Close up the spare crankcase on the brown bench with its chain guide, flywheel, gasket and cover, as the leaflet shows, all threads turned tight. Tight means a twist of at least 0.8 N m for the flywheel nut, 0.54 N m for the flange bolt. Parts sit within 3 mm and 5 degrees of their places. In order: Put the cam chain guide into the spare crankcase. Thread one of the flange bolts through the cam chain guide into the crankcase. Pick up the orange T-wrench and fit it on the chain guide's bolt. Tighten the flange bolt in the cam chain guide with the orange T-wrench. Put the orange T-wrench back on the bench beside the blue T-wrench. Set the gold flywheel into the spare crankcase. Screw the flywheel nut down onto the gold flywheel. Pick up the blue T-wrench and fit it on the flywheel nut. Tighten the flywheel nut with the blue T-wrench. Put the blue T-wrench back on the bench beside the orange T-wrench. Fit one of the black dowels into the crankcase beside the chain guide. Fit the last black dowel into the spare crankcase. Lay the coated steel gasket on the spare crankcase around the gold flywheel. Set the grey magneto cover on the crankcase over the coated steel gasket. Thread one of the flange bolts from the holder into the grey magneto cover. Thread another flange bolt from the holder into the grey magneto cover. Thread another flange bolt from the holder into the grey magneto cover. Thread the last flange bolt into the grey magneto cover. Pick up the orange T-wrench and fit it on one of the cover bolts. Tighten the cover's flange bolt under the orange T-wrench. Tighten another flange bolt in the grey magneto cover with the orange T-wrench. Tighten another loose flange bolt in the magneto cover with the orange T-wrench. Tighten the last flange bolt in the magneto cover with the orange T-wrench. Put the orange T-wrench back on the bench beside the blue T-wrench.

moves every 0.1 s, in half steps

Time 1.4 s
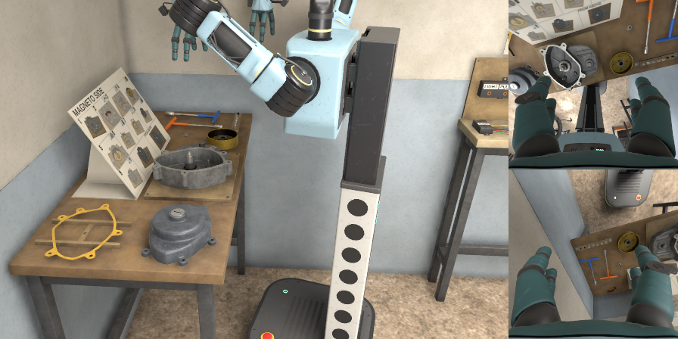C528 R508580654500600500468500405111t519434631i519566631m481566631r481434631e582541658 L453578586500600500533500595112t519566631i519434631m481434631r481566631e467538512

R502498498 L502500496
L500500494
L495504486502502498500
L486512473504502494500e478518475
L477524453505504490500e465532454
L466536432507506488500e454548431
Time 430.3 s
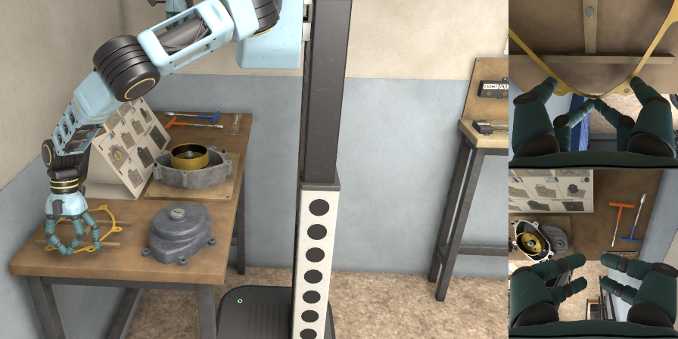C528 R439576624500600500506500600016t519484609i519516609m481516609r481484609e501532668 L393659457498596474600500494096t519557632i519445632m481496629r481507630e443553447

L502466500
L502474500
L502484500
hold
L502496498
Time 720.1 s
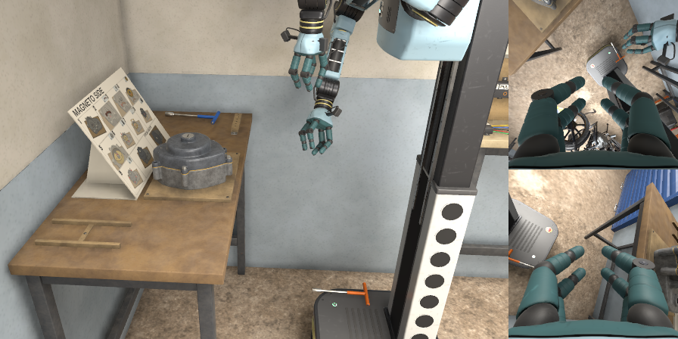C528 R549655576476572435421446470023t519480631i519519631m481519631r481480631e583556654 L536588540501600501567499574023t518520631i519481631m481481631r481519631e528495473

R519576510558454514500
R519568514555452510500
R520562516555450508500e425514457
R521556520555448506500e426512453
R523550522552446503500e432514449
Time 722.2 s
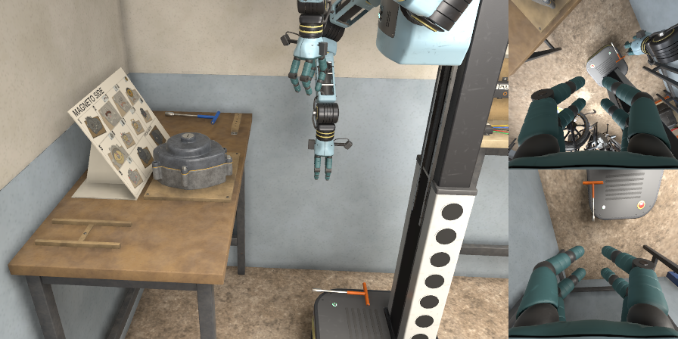C528 R559683586500600500489500401023t519480631i519519631m481519631r481480631e562570636 L536591540501600501567499574023t518520631i519481631m481481631r481519631e528498473

R502546498e500546500 L503544497e500546500
R502552498e500552498 L504552499e500552500
R502560500e499556496 L502560500e498558502
R502566500e499560494 L502566500e497562505
R502564500e499560496 L502564498e497560503
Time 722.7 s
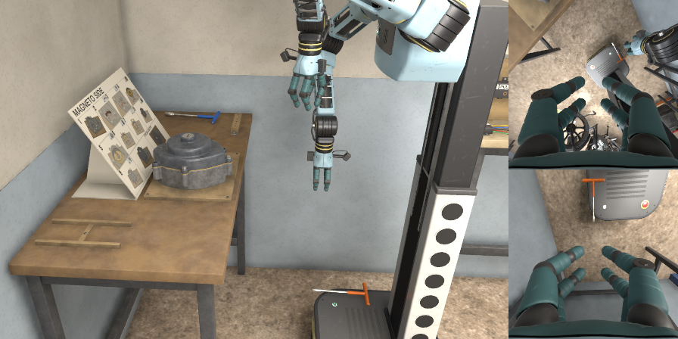C528 R559695586500600500489500401023t519480631i519519631m481519631r481480631e562581635 L536603540501600501567499574023t518520631i519481631m481481631r481519631e528509474

R502556498e500556498 L502556498e498558500
R502550498e500552500 L502552498e500554498
R502550498e500552500 L502550498e500552498
R502552500e500552500 L502552498e500552500
R502554500e500552500 L502552498e500554500
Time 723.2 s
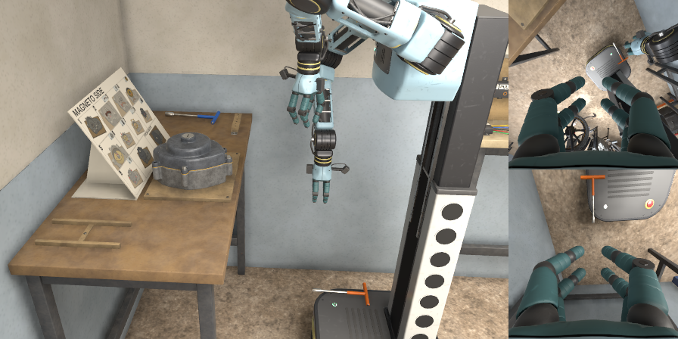C528 R559705586500600500489500401023t519480631i519519631m481519631r481480631e563593635 L536614540501600501567499574023t518520631i519481631m481481631r481519631e528521474

R502550500e498552500 L502550500e500554500
R502552500e498552500 L504552499e500556500
R500554500e500554500 L503554497e500556500
R502554500e500554500 L503554497e500556500
R502550498e500552500 L502552498e500554498
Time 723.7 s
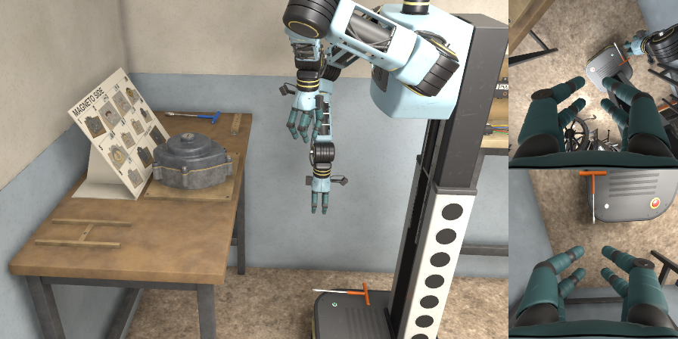C528 R559718586500600500489500401023t519480631i519519631m481519631r481480631e563605635 L536626539501600501567499574023t518520631i519481631m481481631r481519631e528532474

R502548498e498550500 L502550498e500552498
R500548498e498550500 L502548498e500552500
R502554500e500552498 L502552500e500554500
R502554500e500554500 L502552500e498554500
R502552500e500552500 L502552500e500554500
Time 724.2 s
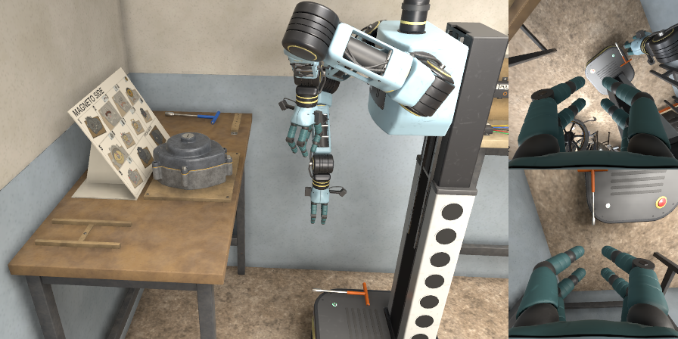C528 R559729586500600500489500401023t519480631i519519631m481519631r481480631e562616635 L536637540501600501567499574023t518520631i519481631m481481631r481519631e528543474

R502550500e500552502 L502550498e500552500
R502548500e498550502 L502550498e500552498
R502552498e500552500 L502554498e500554500
R500552498e498552500 L502552498e500554500
R500554498e500554498 L502554500e498556500
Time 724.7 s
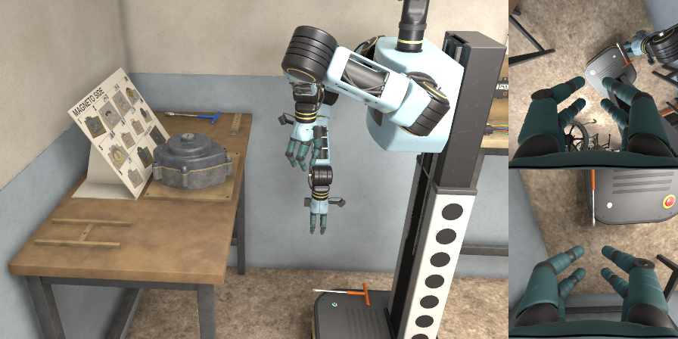C528 R559740586500600500489500401023t519480631i519519631m481519631r481480631e563627635 L536649539501600501567499574023t518520631i519481631m481481631r481519631e528554474

R500552500e500552500 L502552500e500554500
R502554500e500552500 L502554500e498554500
R502550500e500552500 L502550498e500552500
R502550500e500552500 L502550498e500552498
R502550500e498552500 L502550498e500552498
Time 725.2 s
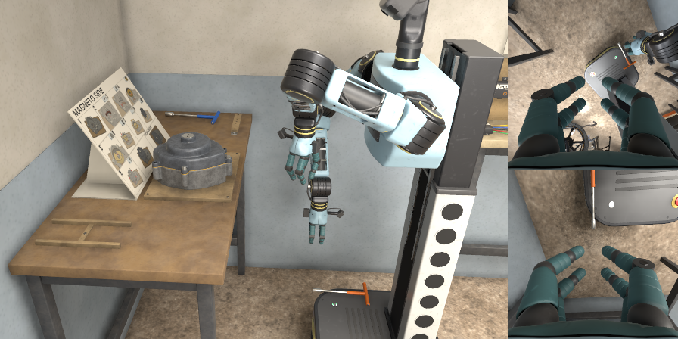C528 R559752586500600500489500401023t519480631i519519631m481519631r481480631e563638635 L536660540501600501567499574023t518520631i519481631m481481631r481519631e528566474

R502552498e498552500 L502552498e500554500
R500554498e498554500 L502554500e500556500
R500554498e500554500 L502554500e500556500
R500552500e500554500 L502552500e500556500
R502552500e500552500 L502552498e500554498
